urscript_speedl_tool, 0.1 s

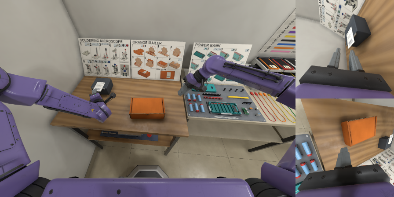R 191 456 404, -50 87 0, -87 -50 -1, 0. L -324 491 430, -48 27 83, 18 96 -21, 30. Base. Head 0 52. Camera 1436, 0 78 62, 100 0 0

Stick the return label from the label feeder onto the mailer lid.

speedl(in_tool([0.000, 0.000, 0.000, 0.00, 0.00, 0.00]), a=5) # right
rq_move(255) # right
speedl(in_tool([0.006, 0.071, 0.090, 0.11, 0.33, 0.43]), a=5) # left
rq_move(182) # left
set_base([0.000, 0.000, 0.00])
set_head([0.00, 0.00])
